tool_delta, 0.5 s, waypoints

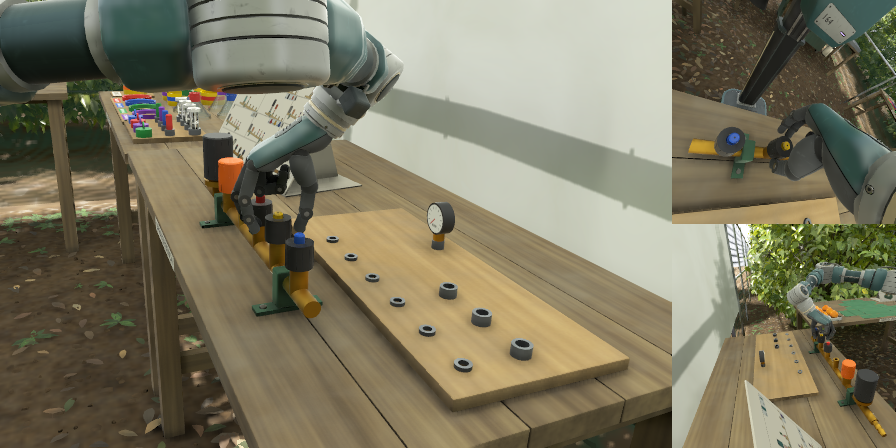R -66 263 721, -1 100 0, -100 -1 -4, 42, tips 15 18 124, 24 75 126, 7 75 125, -10 40 64, -22 39 58. Base. Camera 369, 1 34 94, 100 -4 0

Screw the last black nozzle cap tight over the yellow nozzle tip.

R500496498500501370499t500500500i500499500m500500500r500500501l500500501 B500500500
